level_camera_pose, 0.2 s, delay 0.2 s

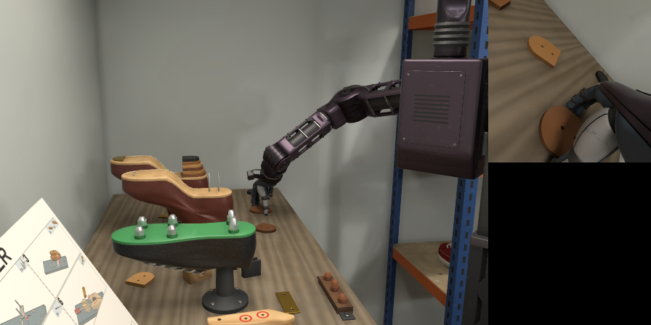R 47 446 1348, -1 100 1, -31 -1 95, 72, tips 12 -3 104, 20 82 105, 5 82 104, -8 34 56, -18 33 50. Base. Camera 456, 0 22 98, 100 1 0
R512611587499600501469499595072t500500500i500500500m500500500r500500500l500500500 B500500500

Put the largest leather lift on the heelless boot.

R512611587500600500469500595048t501513500i500488500m501487501
